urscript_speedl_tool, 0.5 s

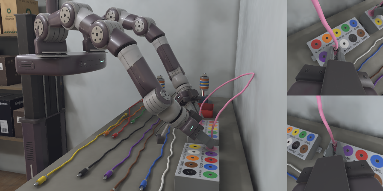R 207 306 771, 75 64 18, 24 0 -97, 13. L 228 304 1035, 36 75 -56, -85 0 -53, 13. Base. Camera 1257, 0 20 98, 100 0 0

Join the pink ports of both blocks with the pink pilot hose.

speedl(in_tool([0.003, 0.001, 0.000, 0.00, 0.00, 0.00]), a=5) # right
rq_move(254) # right
speedl(in_tool([0.002, -0.001, 0.000, 0.00, 0.00, 0.00]), a=5) # left
rq_move(255) # left
set_base([0.000, 0.000, 0.000])
